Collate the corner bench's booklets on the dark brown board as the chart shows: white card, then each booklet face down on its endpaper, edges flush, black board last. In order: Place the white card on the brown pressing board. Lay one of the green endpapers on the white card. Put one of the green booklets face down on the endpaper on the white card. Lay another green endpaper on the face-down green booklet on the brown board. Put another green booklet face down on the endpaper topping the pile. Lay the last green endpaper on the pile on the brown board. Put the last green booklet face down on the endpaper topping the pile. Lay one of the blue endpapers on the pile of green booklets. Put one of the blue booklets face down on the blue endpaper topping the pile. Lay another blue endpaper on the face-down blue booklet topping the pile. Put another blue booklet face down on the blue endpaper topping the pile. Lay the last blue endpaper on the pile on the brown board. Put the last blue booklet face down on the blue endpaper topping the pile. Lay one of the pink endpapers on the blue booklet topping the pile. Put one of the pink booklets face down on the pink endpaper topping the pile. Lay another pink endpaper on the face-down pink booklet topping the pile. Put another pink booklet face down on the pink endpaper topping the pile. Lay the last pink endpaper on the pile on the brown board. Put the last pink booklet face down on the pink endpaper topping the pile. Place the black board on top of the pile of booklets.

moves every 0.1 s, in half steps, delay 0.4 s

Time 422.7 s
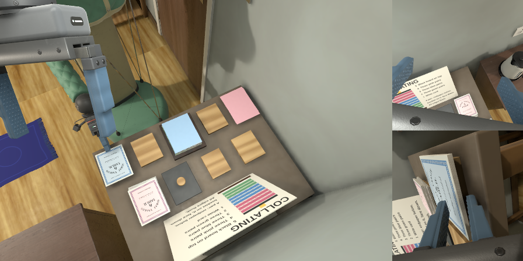C568 R412756331539547421480588543024e313719474 L463566278511569428403521506110e536539414

Re495506486
Re480506475
Re472506468
Re470506464
R500490500494500498500e481504479
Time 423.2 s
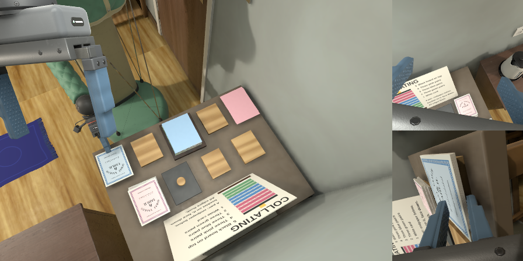C568 R413755330539547421480588543024e313720473 L463566278511569428403521506110e536539414

R500474500486500495500e504498508
R500464502481500491500e526496528
R502464502481500491500e534496534
R502472500486500493476e530498524
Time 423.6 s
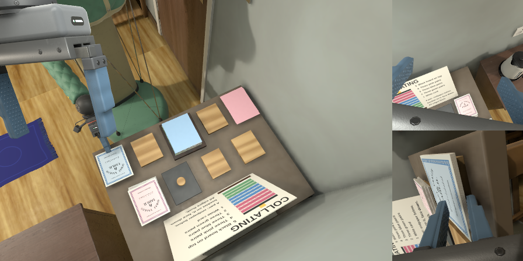C568 R413755331539547421480588543024e307720469 L463566278511569428403521506110e536539414

R500484500492500496500e519500509
Re508504500
hold
hold
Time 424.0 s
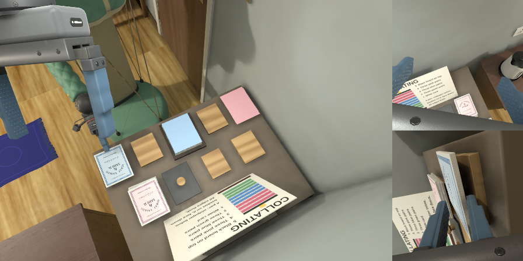C568 R413749330541535416485594531024e311718475 L463566278511569428403521506110e536539414

hold
R502484504498500502500
R508460505493496508500
R516436507487494517500e480506473
